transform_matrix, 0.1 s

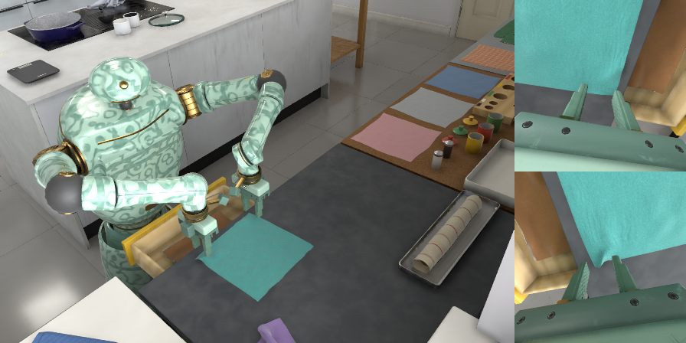R 535 -72 825, 0 -1 -100, 100 1 0, 38. L 534 132 825, 0 0 -100, -100 -2 0, 40. Base. Camera 1297 -563 1734, -58 55 -60, 72 69 -6
right matrix: -0.014 1.000 0.000 0.535 1.000 0.014 -0.011 -0.072 -0.011 0.000 -1.000 0.825; gripper: 0.038
left matrix: 0.016 -1.000 -0.002 0.534 -1.000 -0.016 -0.001 0.132 0.001 0.002 -1.000 0.825; gripper: 0.040
base: 0.000 0.000 0.000

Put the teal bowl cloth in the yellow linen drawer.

right matrix: -0.015 1.000 0.000 0.570 1.000 0.015 -0.012 -0.072 -0.012 0.000 -1.000 0.834
left matrix: 0.015 -1.000 -0.002 0.570 -1.000 -0.015 -0.001 0.132 0.001 0.002 -1.000 0.834
